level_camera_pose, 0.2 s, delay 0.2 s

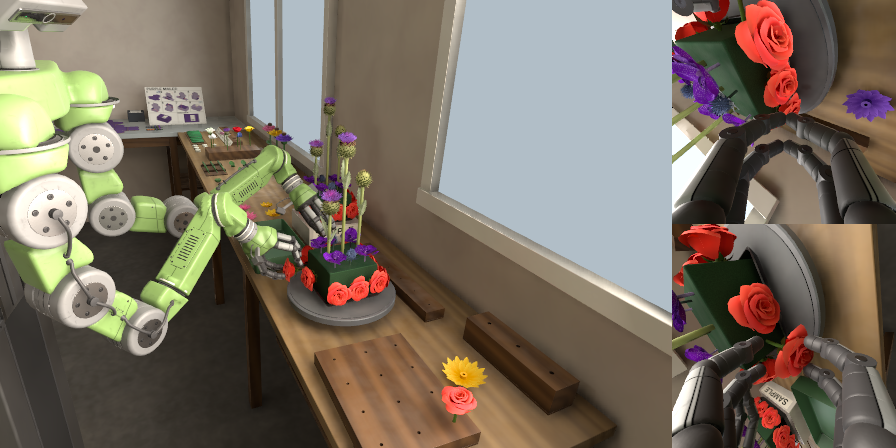R -100 565 1018, 64 71 29, -75 67 2, 44, tips 19 -30 147, 18 30 147, -18 31 147, -18 -30 147. L -4 516 1152, 64 70 -32, -19 54 82, 0, tips 18 8 146, 18 -5 146, -18 -7 146, -18 6 146. Base. Camera 1530, 2 40 92, 100 -4 0
R475641504564571529425567502044t500500500i500500500m500500500r500500500 L499629538564570468481554582000t500500500i500500500m500500500r500500500 B500500500

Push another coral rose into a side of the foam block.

R476641504572561532433574509044i500499500m500499500 L499629538564570469481554582000t500497499i500503499m500504499r500496498
